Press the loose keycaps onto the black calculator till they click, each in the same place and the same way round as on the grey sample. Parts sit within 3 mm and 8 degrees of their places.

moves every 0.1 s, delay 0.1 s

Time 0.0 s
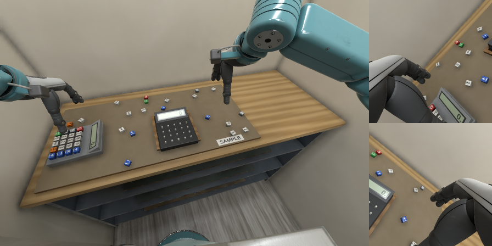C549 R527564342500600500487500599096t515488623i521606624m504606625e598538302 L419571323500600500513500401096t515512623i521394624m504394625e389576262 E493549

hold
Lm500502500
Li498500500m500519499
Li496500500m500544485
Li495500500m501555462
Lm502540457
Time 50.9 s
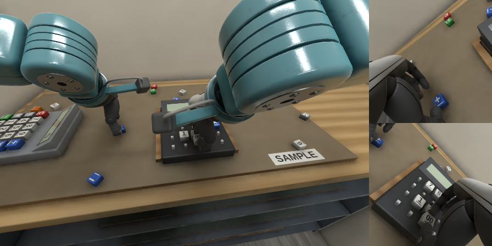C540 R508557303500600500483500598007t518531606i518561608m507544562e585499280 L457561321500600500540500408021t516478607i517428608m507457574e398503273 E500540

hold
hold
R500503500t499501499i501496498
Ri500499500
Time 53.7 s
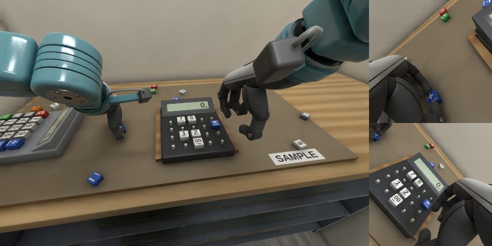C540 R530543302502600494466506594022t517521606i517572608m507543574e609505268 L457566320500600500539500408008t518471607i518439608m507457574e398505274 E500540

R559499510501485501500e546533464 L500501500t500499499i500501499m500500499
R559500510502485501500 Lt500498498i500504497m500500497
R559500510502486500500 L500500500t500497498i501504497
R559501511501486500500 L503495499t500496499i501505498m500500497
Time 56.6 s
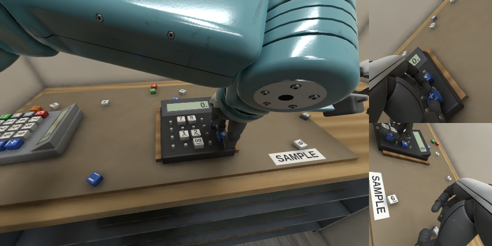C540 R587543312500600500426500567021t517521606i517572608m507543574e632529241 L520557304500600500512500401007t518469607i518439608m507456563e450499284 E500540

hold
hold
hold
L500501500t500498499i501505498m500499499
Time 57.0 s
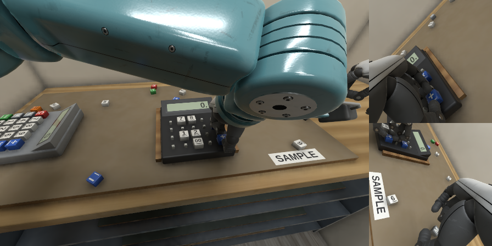C540 R587543312500600500426500567021t517521606i517572608m507543574e632529241 L520558304500600500512500401007t518469607i518439608m507456563e450499284 E500540

L500502500t500499499i500502499m500499500e499506504
Lt500501500i500499500m500501500e500508505
Lt500502500m500501501
Lt500503501i500498500
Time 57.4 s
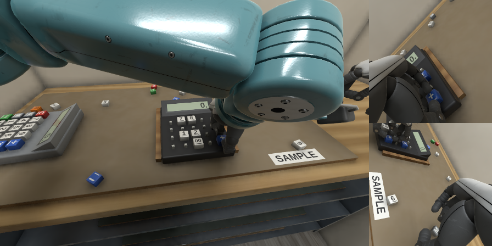C540 R587543312500600500426500567021t517521606i517572608m507543574e632529241 L520559304500600500512500401008t518470607i518438609m507456563e450502285 E500540

L500499500t500503501i500497500
L500495499499500500500t499503500i499496500
L500491496498500500500t499501499m500500504
L501493492495500499500i500498499m500500506
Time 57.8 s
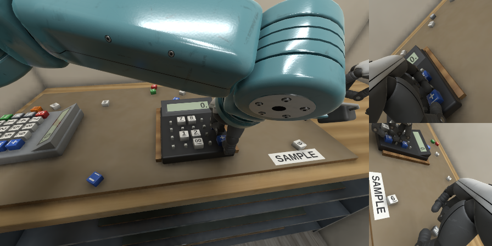C540 R587543312500600500426500567021t517521606i517572608m507543574e632529241 L520557304500600499512499401014t517474608i517434609m507456564e450501285 E500540

L501499489493500499500t500499499m500500506
L501508491494500500500m500500506
L500514496
L500512499m499500503
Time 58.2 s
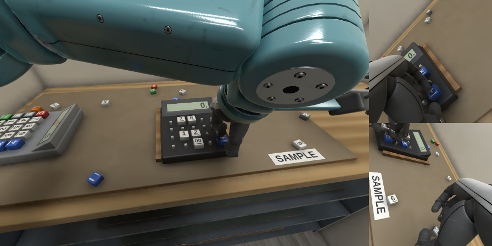C540 R587543312500600500426500567021t517521606i517572608m507543574e632529241 L520557300501600492512492401013t517473606i518433607m507456572e450502286 E500540

Li499500502
Lm500500501
Li499499504
hold
R498500503 L500503498t500505501i498492505
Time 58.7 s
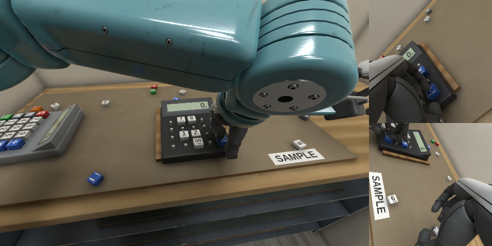C540 R587543312500600500426500567021t517521606i517572608m507543574e632529241 L520558301502600493512493401013t517473606i518434605m506456574e450503286 E500540

R494500509 L500493498i498491505
R486500519500501500500 L497485501499499500500t500504500i498490504
R476500531500503500500 L491480505500498500500i499494501e492490495
R469501540500504500500 L480477510500495500500i500501498e483489495
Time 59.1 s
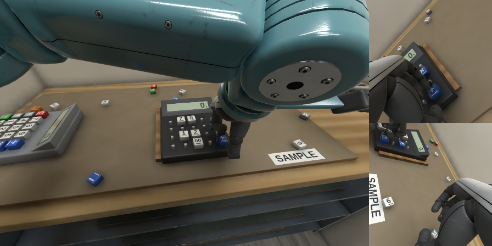C540 R583543318500600500427500568021t517521606i517572608m507543574e629526248 L519554301501600492513492401022t517478607i516425610m506456574e448500285 E500540

R465504546500504500500e477484540 L467474518500492500500i501503498e473489495
R463507549500504500500 L457477524501489500500i501503498
R462511549501504500500 L451486526501488500500
R462517549501505500500 L448495527501487501500
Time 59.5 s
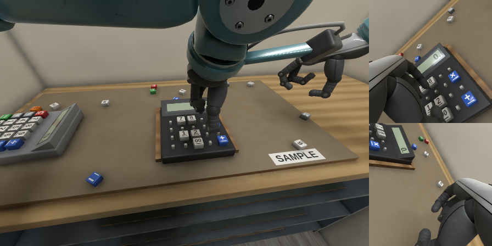C540 R568545337500600499431501572021t517521606i517572608m507543574e618521266 L505544309502600493526493404021t517478607i517427608m506456574e434497283 E500540

R462521549501505500500 L448499528501487501500
R462522549501504500500e459500537 L448500528501487501500e466504495
R463522549501504500500e454501536 L449501528501487501500e468504494
R464520547501505500500 L449500528502487501500e471507495
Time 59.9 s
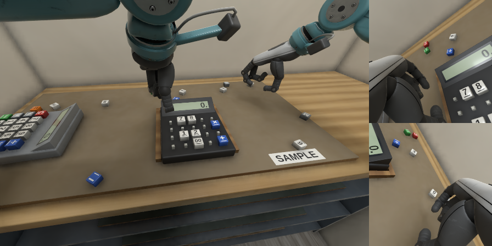C540 R552553358500600499435501576021t517521606i517572608m507543574e600521282 L482543320503600495543494410021t517478607i517428608m506456574e419499281 E500540

R466518544501504500500 L449501527501487501500e473507494
R473514537501503500500 L448500527501487501500
R482510525501503500500 L448500528501487501500
R490505513 L449500528501487502500
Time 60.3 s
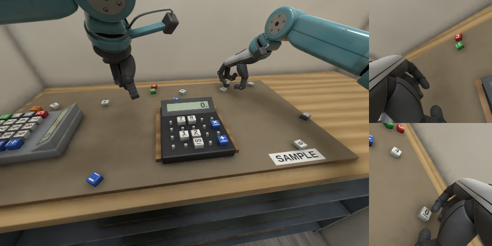C540 R539560374500600499439501580021t517521606i517572608m507543574e580524292 L460543332503600497560495420021t517478607i517428608m506456574e409503279 E500540

R496502506 L449500528502487502500
L449500528502487501500e487506496
L449500528501487501500e491505497
L451500526501487502500e496504500
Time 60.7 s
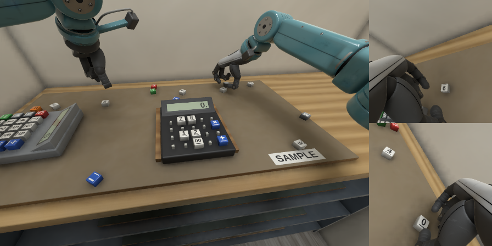C540 R537561377500600499440500580021t517521606i517572608m507543574e577525293 L438543344502600498574497433021t517478607i517428608m506456574e403506278 E500540

L454501525501488502500e498505501
L463500520501491501500
L475500514501494501500
L487500508501497501500
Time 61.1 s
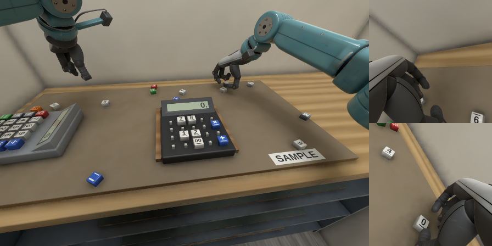C540 R537561377500600500440500580021t517521606i517572608m507543574e578525293 L420543354501600499584499445021t517478607i517428608m506456574e403508279 E500540

L495500503
hold
hold
hold
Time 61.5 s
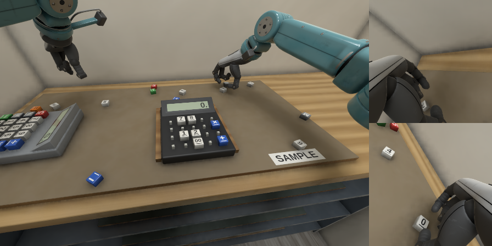C540 R537561377500600500440500580021t517521606i517572608m507543574e578525293 L418543355500600500585500447021t517478607i517428608m506456574e403508279 E500540

R500507500t500505500i500495500 L506500502500505500500
R500514500500499500500 L513500505500512500500
R500513500i500495500 L524502509500524500500
R500507500t500502500i500495500 L533505512500535500500
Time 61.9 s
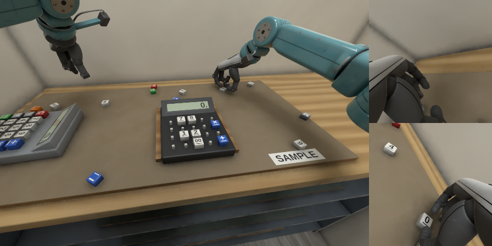C540 R537565377500600500440500580015t517526606i517567608m507543574e578527293 L423544357500600500573500432021t517478607i517428608m506456574e403509279 E500540

Ri500495500 L540509515500543500500e496508501
Rt501502500i501495500 L544513517500547499500e499510504
Rt501503500i501495500 L547518517500548499500e503514508
Rt501504500i501495500 L547521517500548499500
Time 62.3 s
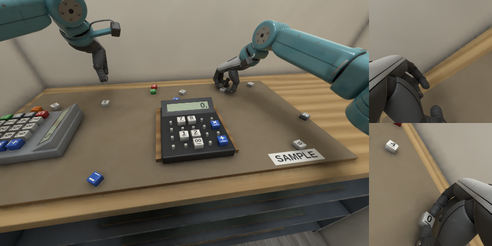C540 R537566377500600500440500580009t518528606i518561608m507543574e579527293 L441549364499600499517499401021t517478607i517428608m506456574e403513282 E500540

Rt500499500i500499500 L547521517500548499500
Rt500501499i500498498m500500499 L546521517501548499500
Rt500503498i501496497m500500497 L544519517501546499500
R499498499 L539516515500541499500
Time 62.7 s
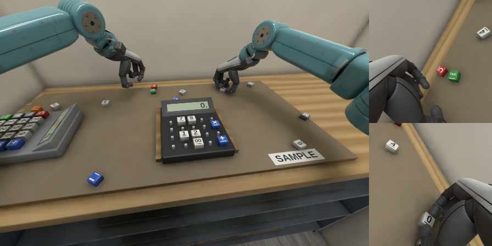C540 R537566377500600500440500580008t518529606i518560608m507543573e579527293 L461558371499600500450499413021t517478607i517428608m506456574e413524290 E500540

R497490493500501500500t500504499m500500497 L529512510500530499500
R493482485500503500500i500495498m500500497 L519508506501519499500
R486471471500506500500m500500497 L508503502501509500500
R480465459500508500500m500500497e524469483 L503501501
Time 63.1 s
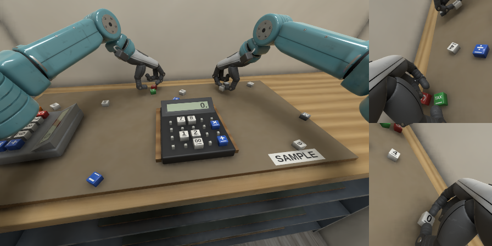C540 R534558371500600500443500582007t518530607i518561608m507543569e584522290 L469561374500600500425500433021t517478607i517428608m506456574e427528294 E500540

R476471450500509500500e524468479
R474481445500510500500m500500497
R473491443499511500500
R473497443499511500500m500500497
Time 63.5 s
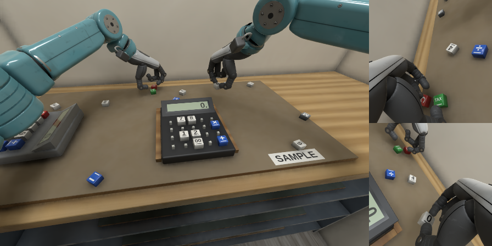C540 R523549348500600501456499590007t518530607i518561608m507544566e592510283 L470561374500600500425500433021t517478607i517428608m506456574e428528295 E500540

R473500444499511500500e498478489
R473500443499511500500e491475490
R472500443499511500500m500501499e486476492
R472500444499511500500e481477494
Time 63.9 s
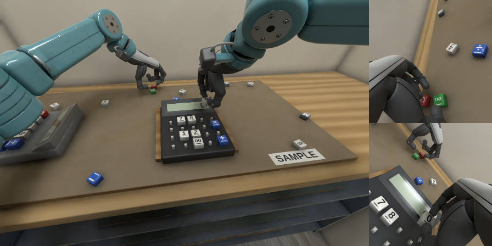C540 R512549324500600501471499596007t518530607i518561608m507544564e589500278 L470561374500600500425500433021t517478607i517428608m506456574e427527294 E500540

R474501448499510500500e476477494
R477502453499509500500e475484498
R484504465499507500500e481495504
R490506479499504500500e487501506 L500500500
